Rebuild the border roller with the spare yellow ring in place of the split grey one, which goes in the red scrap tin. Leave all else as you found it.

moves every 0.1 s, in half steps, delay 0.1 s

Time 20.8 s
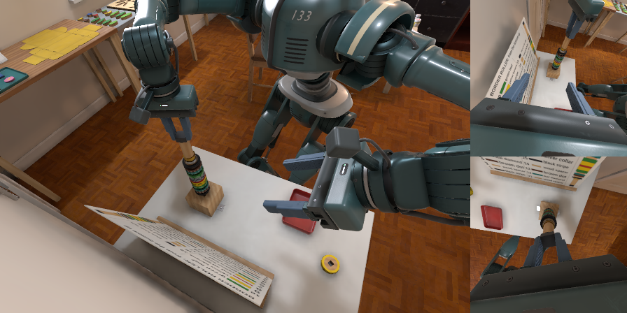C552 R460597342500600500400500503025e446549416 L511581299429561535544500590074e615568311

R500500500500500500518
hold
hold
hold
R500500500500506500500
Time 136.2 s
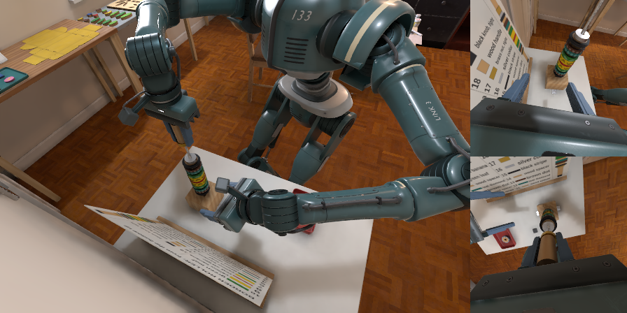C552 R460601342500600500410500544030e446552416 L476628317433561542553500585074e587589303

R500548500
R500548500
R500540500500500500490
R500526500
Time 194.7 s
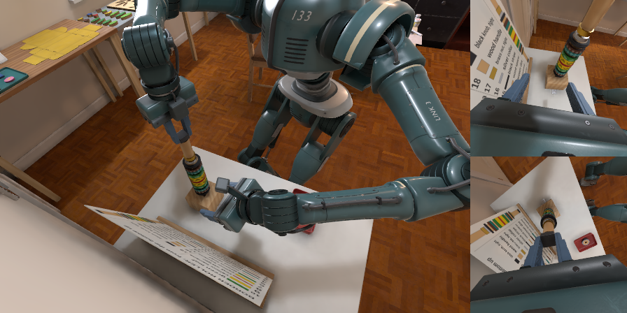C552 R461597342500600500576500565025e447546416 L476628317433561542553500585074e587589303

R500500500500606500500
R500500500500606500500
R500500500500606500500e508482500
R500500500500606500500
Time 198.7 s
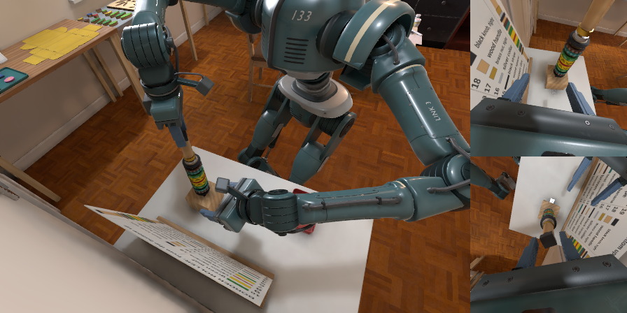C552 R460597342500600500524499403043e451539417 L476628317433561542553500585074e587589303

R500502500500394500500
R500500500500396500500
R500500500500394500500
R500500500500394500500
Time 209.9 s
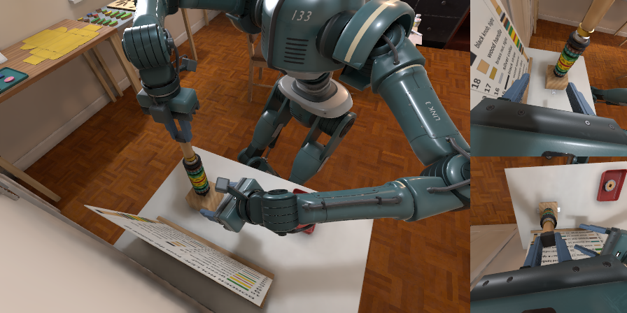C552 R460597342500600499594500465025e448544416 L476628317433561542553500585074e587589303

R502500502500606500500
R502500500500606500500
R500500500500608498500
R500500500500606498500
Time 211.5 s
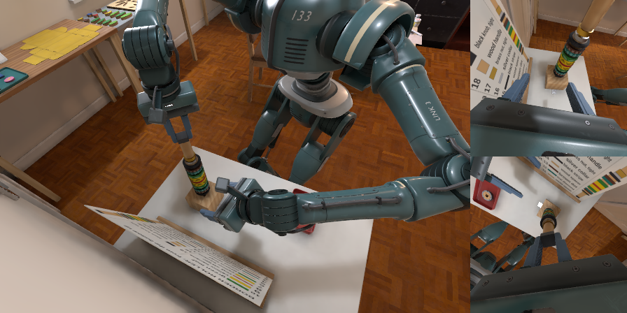C552 R461598342500600500406500466025e455533416 L476628317433561542553500585074e587589303

hold
hold
hold
R500498500500492500500
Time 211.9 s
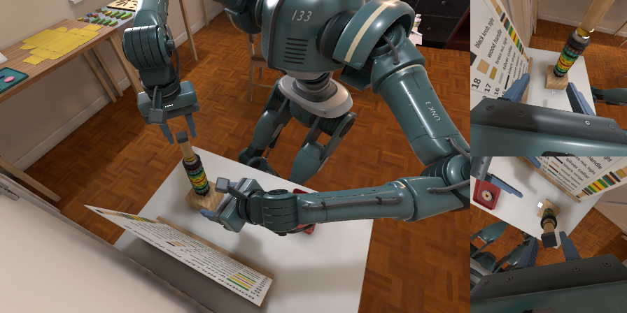C552 R461598342500600500406500466043e455533416 L476628317433561542553500585074e587589303

R500500500500456500500
R500500500500416500500
R498502500500398500500
R498500500500394498500
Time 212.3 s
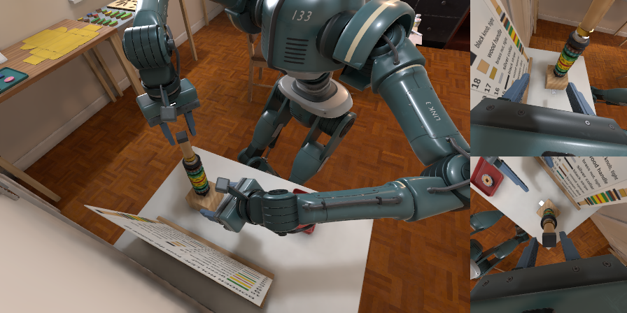C552 R461597342500600500421500438043e454534416 L476628317433561542553500585074e587589303

R500500500500394500500
R500500500500394500500
R500500500500394500500
R500500500500394500500
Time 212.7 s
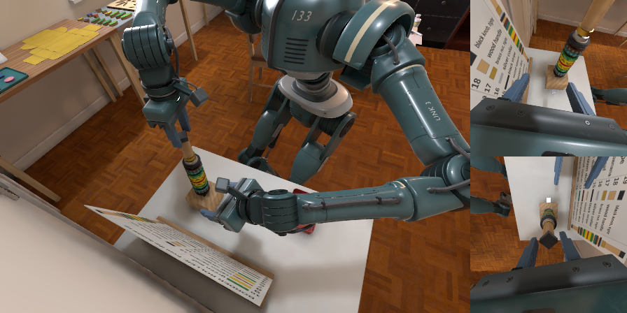C552 R461597342500600500487500401043e451538417 L476628317433561542553500585074e587589303

R500500500500394500500
R500502500500394500500
R500502500500394500500
R502500500500392500500
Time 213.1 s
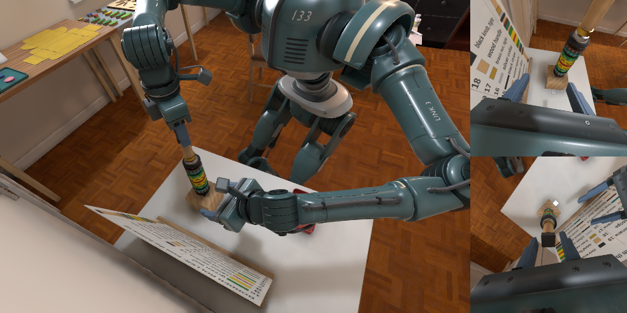C552 R460597342500600500561500421043e449542416 L476628317433561542553500585074e587589303

R500498500500394500500
R500500500500394500500
R500502500500394500500
R500500500500392500500
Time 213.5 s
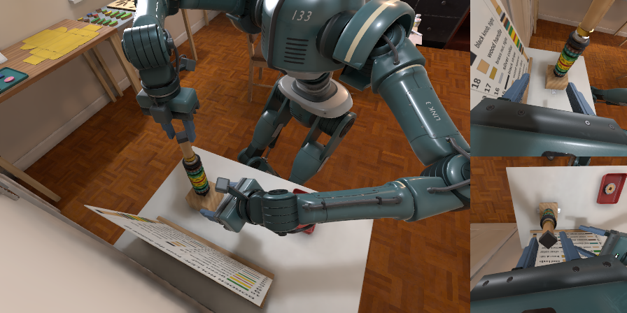C552 R460597342500600500599500487043e448545416 L476628317433561542553500585074e587589303

R500500500500394500500
R500500500500394500500e498504500
R500502500500394500500
R500500500500394500500
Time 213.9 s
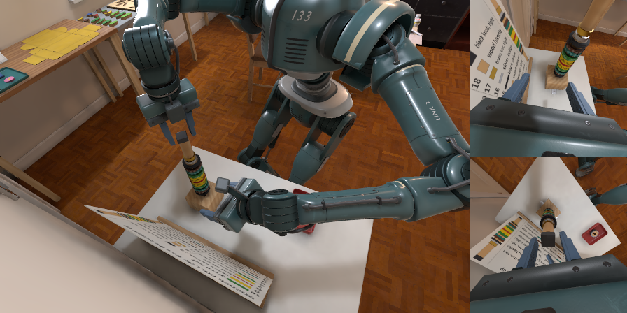C552 R460597342500600500579500561043e447547416 L476628317433561542553500585074e587589303

R500500500500394498500
R500500500500394500500
R500500500500394500500
R500500500502400500500
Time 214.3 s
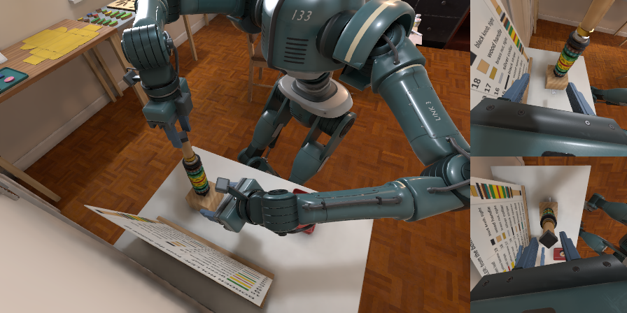C552 R460597342501600499512500599043e446549416 L476628317433561542553500585074e587589303

R500500500500438500500
R500500500500478500500
hold
hold
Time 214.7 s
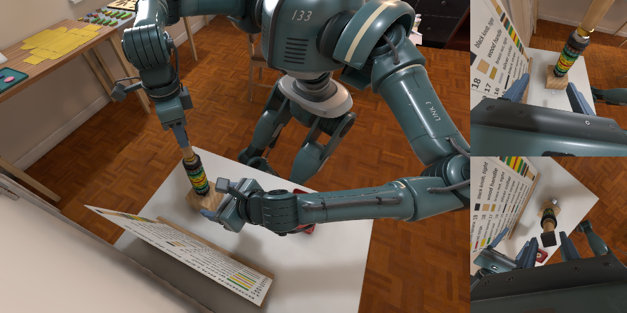C552 R460597342501600500465500594043e446551416 L476628317433561542553500585074e587589303

R500500500500500500473
hold
hold
hold
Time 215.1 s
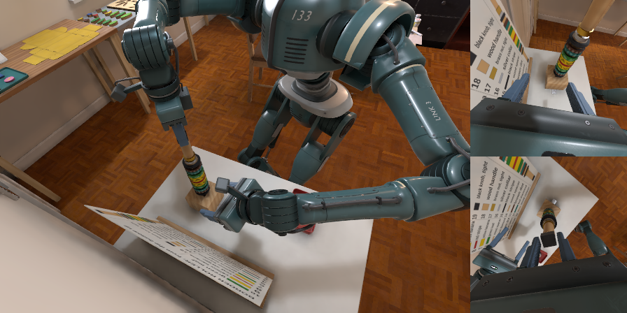C552 R460597342500600500465500594029e446551416 L476628317433561542553500585074e587589303

hold
hold
R500500500500508500500
R500500500500542500500
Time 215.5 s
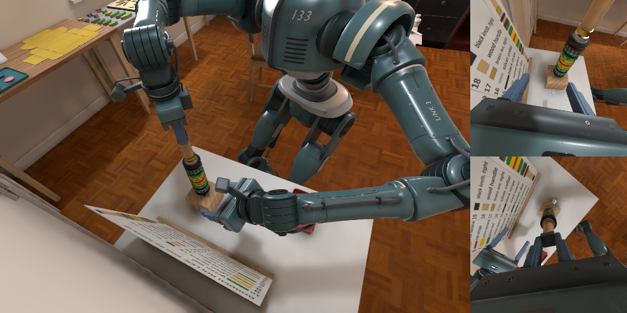C552 R460597342500600500466500594025e446551416 L476628317433561542553500585074e587589303

R500500500500580500500
R500500500500598500500
R500500500500602500500
R500500500500600500500
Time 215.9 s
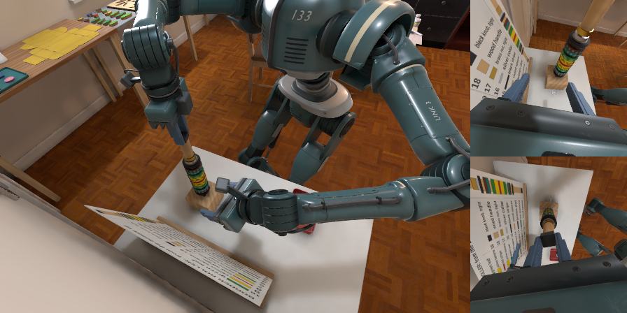C552 R460597342501600500522500597025e446550416 L476628317433561542553500585074e587589303

R500500500500602500500e504486501
R500500500500604500500
R500500500500602500500
R502500500500602500500
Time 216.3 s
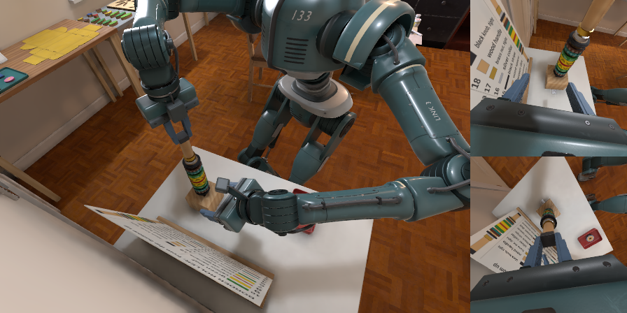C552 R460597342501600500583500556025e447547416 L476628317433561542553500585074e587589303

R502500500502602500500
R500498500502600500500
R500498500500602500500
R500498502500602500500e506484501
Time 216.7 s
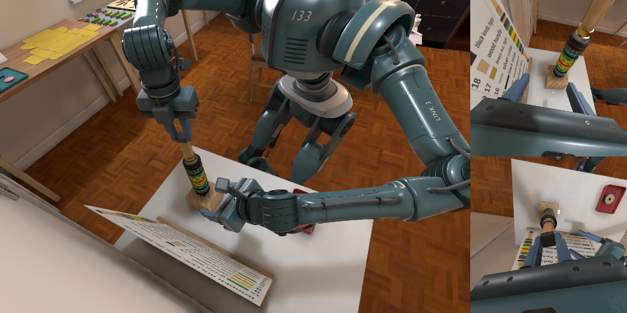C552 R460598342500600500599500484025e448545416 L476628317433561542553500585074e587589303

R500498502500602500500
R502498500500600500500
R502498500500602500500
R500498500500602500500
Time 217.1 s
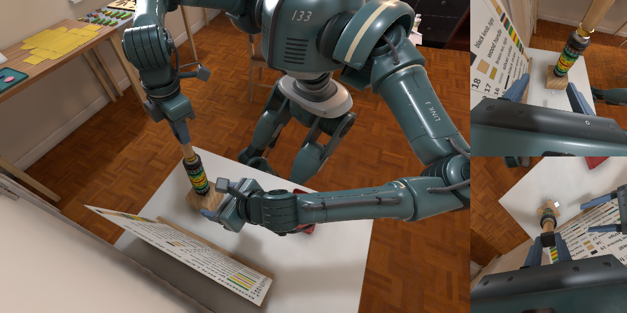C552 R460598342500600499561500421025e449542417 L476628317433561542553500585074e587589303

R500498500500594498500e511482498
R500498500500562498500
hold
R502498500
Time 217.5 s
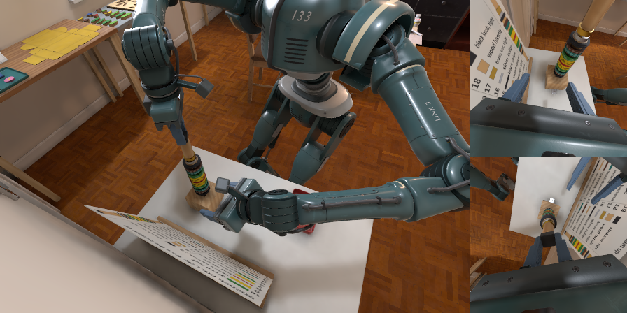C552 R460598342500600500510500401025e450539417 L476628317433561542553500585074e587589303

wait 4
R502496500
hold
hold
hold
R502496500500506498500
R502496500500538498500
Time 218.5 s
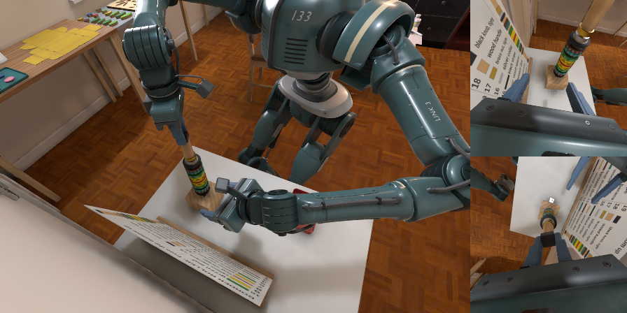C552 R460598342500600500510500401025e451539417 L476628317433561542553500585074e587589303

R502496500500572498500
R502496500500588500500
R500496500500592498500
R500496502500592498500
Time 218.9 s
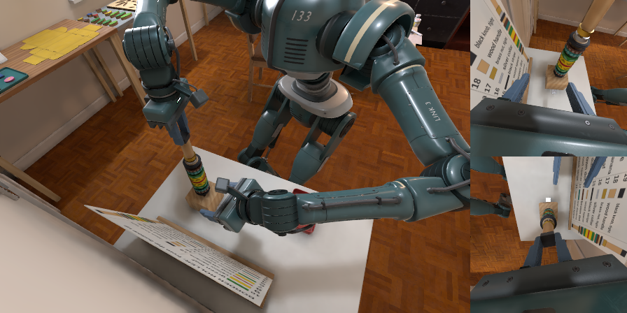C552 R461598342500600500468500405025e452537417 L476628317433561542553500585074e587589303

R500496500500586500500
R502496500500556500500
hold
hold
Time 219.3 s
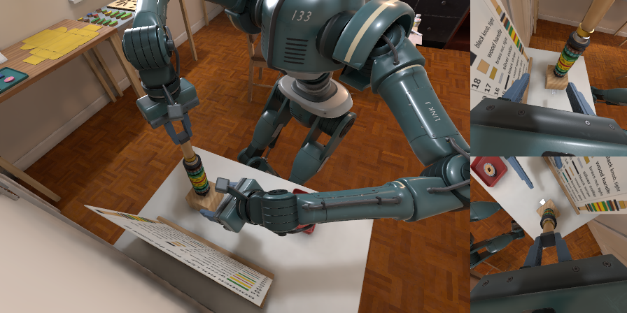C552 R461598342500600500423500436025e453535417 L476628317433561542553500585074e587589303

hold
R500496500500504500518
hold
hold
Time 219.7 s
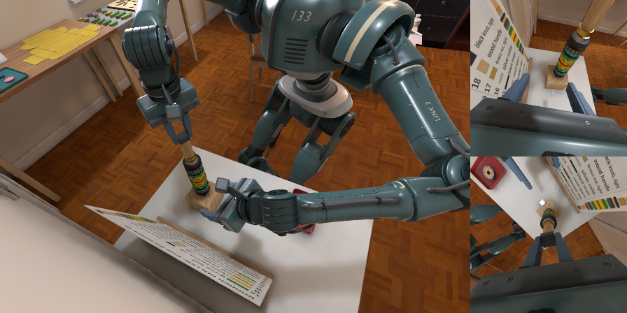C552 R461597342500600500422500438031e453535417 L476628317433561542553500585074e587589303

hold
hold
hold
R500500500500476500500
R500500500500434500500
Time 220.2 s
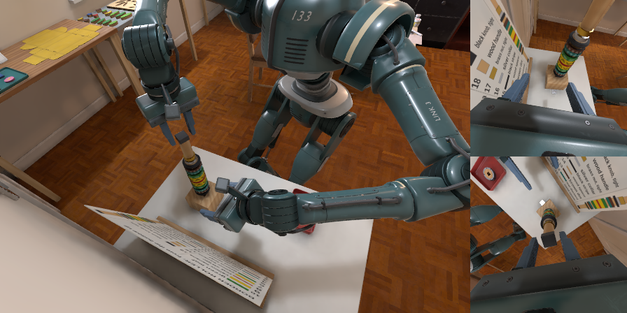C552 R461597342500600500421500439043e454535417 L476628317433561542553500585074e587589303

R500500502500406500500
R500502502500398500500
R500500500500394500500
R500500500500392500500
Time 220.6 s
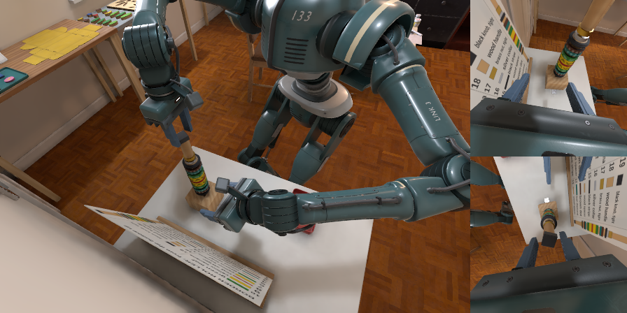C552 R461597342500600500469500405043e451537417 L476628317433561542553500585074e587589303

R500500500500394500500
R500502500500396500500
R500500500500416500500
R500500500500458500500
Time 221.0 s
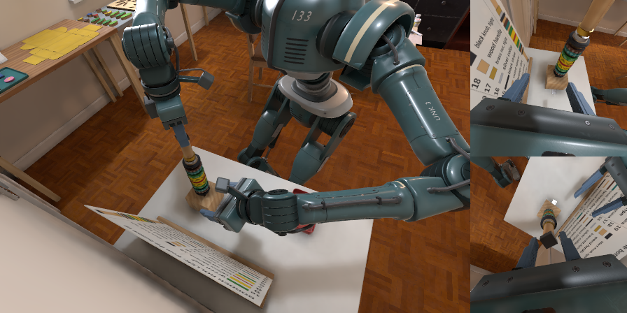C552 R461597342501600500546499411043e449541417 L476628317433561542553500585074e587589303

hold
hold
hold
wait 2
R498502500
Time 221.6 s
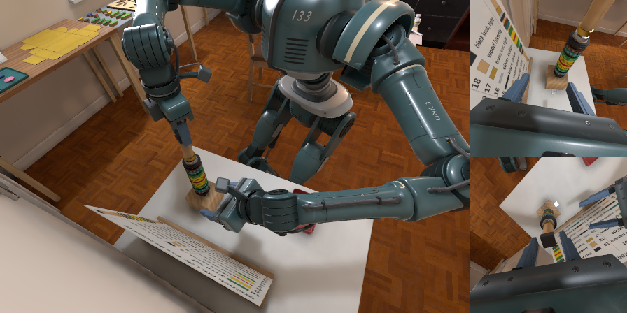C552 R461597342501600500561499421043e449542417 L476628317433561542553500585074e587589303

hold
hold
hold
R500498500500500500473
R502498500
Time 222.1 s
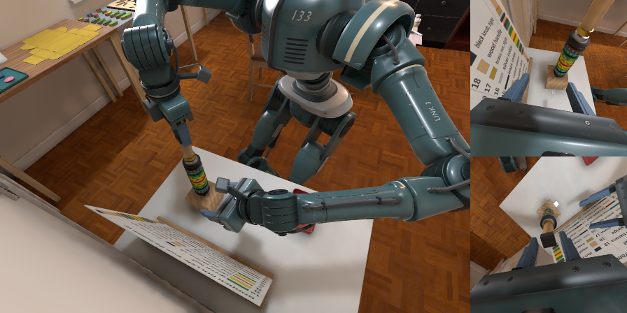C552 R460597342501600500561499421043e449542417 L476628317433561542553500585074e587589303

hold
hold
hold
hold
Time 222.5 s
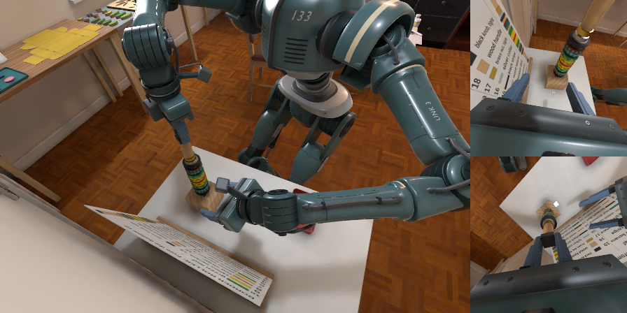C552 R461597342501600500561499421025e449542417 L476628317433561542553500585074e587589303

R500500500500518500500
R500500500500552500500
R500500500500580500500e508484500
R500500500500588500500
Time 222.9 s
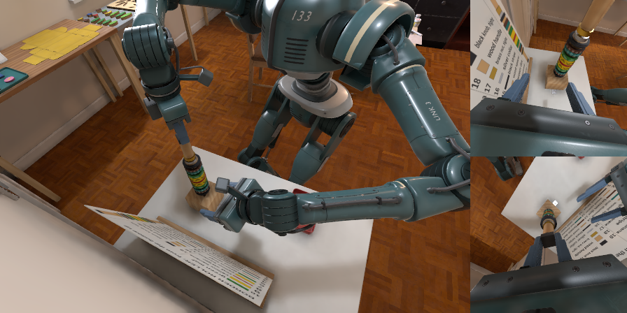C552 R461597342501600500542499409025e449541417 L476628317433561542553500585074e587589303

R500500500500572500500
R500500500500540500500
hold
R498500500
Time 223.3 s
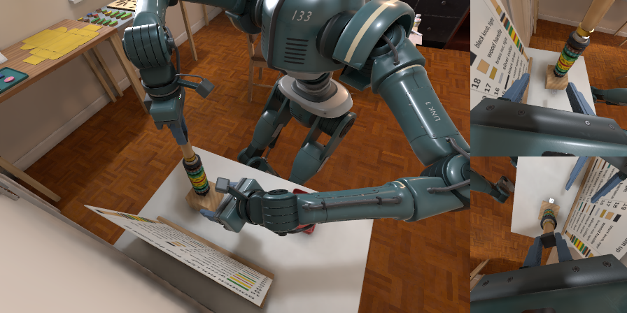C552 R461597342500600500508500400027e450539417 L476628317433561542553500585074e587589303

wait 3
R498500500
hold
hold
R498500500500508500533
hold
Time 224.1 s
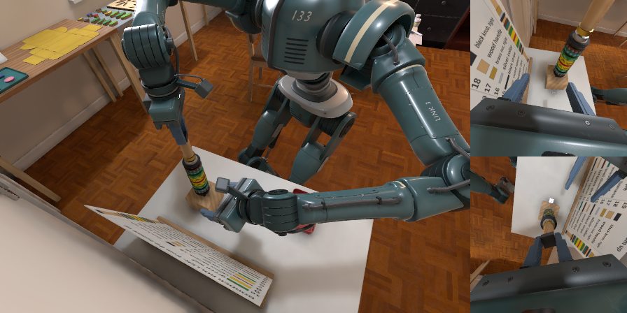C552 R461597342501600500506500400026e450539417 L476628317433561542553500585074e587589303

hold
hold
hold
hold
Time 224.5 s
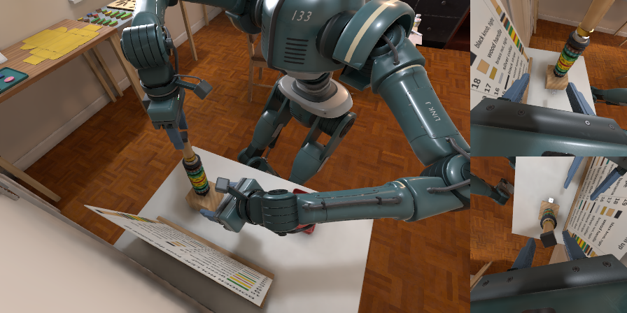C552 R460597342501600500503500400059e450539417 L476628317433561542553500585074e587589303

hold
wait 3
R500494500
R500482500
R498468502
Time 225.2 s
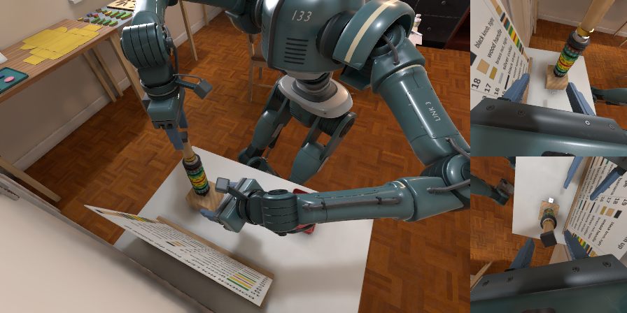C552 R460596342501600500503500400059e450539417 L476628317433561542553500585074e587589303

R495456505
R482458517
R465472534
R447484552
